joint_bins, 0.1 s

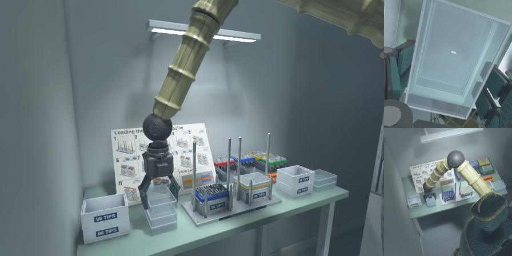R joints 126 -7 19 103 -29 -25 -112, 696 2 82, 1 0 -100, -42 -91 0, 81. Torso joints 767. Base. Camera 216 389 423, 65 -74 -18, -75 -66 0

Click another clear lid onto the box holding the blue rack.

134 130 130 130 131 123 132 158 128 128 128 128
